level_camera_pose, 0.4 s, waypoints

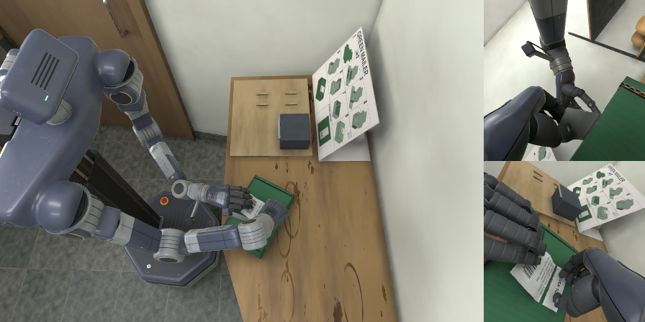R 8 1077 339, 1 100 2, 52 -2 86, 26, tips 15 26 124, 21 68 125, 4 67 125, -12 68 121, -28 70 109. L -62 1054 376, 93 36 -5, -32 86 40, 0, tips 15 -43 123, 19 -57 125, 5 -57 125, -12 -53 120, -28 -56 109. Base. Camera 2022, -7 89 46, 100 8 0
R502769335501600502552498586026t500500500i500500500m500500500r500500500l500500500 L485764344593536495468586540000t500500500i500500500m500500500r500500500l500500500 B500500500

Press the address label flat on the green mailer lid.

R502771335502600503552497586027t500499500r500501500 L485763344593537495468586540021t500517502i502494501m500494500r500490501l500490500
